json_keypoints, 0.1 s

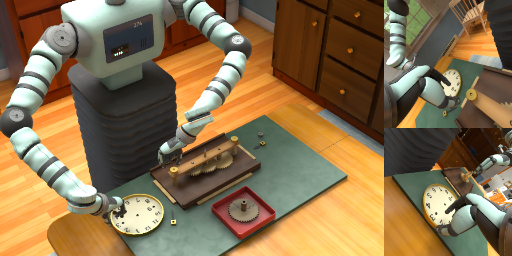R 460 -307 68, 0 1 -100, -15 99 1, 19, tips 13 17 105, 13 62 106, 6 36 62. L 431 -81 148, -1 1 -100, 32 95 1, 19, tips 13 -17 105, 13 -62 106, 5 -36 63. Base. Camera 1453 -682 1264, -64 43 -63, 58 81 -3
{"right": {"points": [459.8, -308.1, 188.0, 462.6, -326.6, 67.8, 456.8, -287.5, 68.2], "thumb": [12.6, 16.8, 105.0], "index": [13.1, 61.5, 105.6], "middle": [5.6, 36.2, 62.0]}, "left": {"points": [431.6, -82.2, 268.1, 437.2, -62.0, 148.3, 424.6, -99.3, 147.9], "thumb": [13.1, -17.1, 104.7], "index": [12.6, -61.8, 105.7], "middle": [5.4, -36.3, 62.6]}, "base": [0.0, 0.0, 0.000]}

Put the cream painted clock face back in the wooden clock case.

{"right": {"points": [459.9, -310.3, 184.4, 463.2, -329.2, 64.4, 456.7, -290.9, 64.5], "thumb": [12.8, 17.3, 104.5], "middle": [5.6, 36.0, 61.3]}, "left": {"points": [431.2, -124.4, 242.6, 431.9, -104.1, 122.7, 431.9, -143.6, 122.5], "thumb": [12.7, -16.4, 104.7], "index": [12.5, -62.4, 105.6], "middle": [5.4, -36.4, 62.7]}, "base": [0.1, 0.1, 0.000]}
